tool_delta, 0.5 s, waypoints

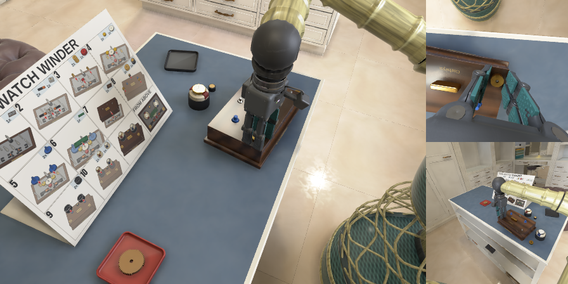R 118 568 514, -1 100 -1, -60 -1 -80, 33. Base. Camera 653, 2 76 65, 100 -3 0

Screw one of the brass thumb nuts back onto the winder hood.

R500500500500500382500 B500500500
